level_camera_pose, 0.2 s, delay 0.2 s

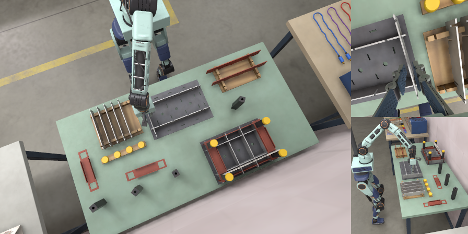R -131 1111 263, 0 100 0, -93 0 -37, 18. Base. Camera 2031, 2 98 22, 100 -2 0
R467778316500600500407500463018 B500500500

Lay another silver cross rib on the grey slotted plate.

R446772321500600500408500462018
